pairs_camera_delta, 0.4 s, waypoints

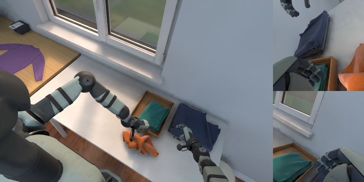R 222 230 872, -48 20 85, 33 -86 39, 40, tips 12 13 104, 18 65 105, 3 65 105, -11 66 102. L 37 243 955, -8 59 81, -95 21 -24, 33, tips 13 -16 105, 18 -62 105, 4 -62 105, -11 -62 102. Base. Camera 1028, 7 -60 -80

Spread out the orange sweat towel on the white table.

R: position x=-10 y=+33 z=-26 rotation rx=+2.7 ry=-3.5 rz=+17.5 grip=+1 thumb thumb_x=+0 thumb_y=+0 thumb_z=+0 index index_x=+0 index_y=+0 index_z=+0 middle middle_x=+0 middle_y=+0 middle_z=+0 ring ring_x=+0 ring_y=+0 ring_z=+0 | L: position x=+0 y=+12 z=+18 rotation rx=+0.3 ry=-3.0 rz=-3.9 grip=-1 thumb thumb_x=+0 thumb_y=-1 thumb_z=+0 index index_x=+0 index_y=+1 index_z=+0 middle middle_x=+0 middle_y=+0 middle_z=+0 ring ring_x=+0 ring_y=+0 ring_z=+0 | base forward=+0 left=+0 turn_left=+0.0
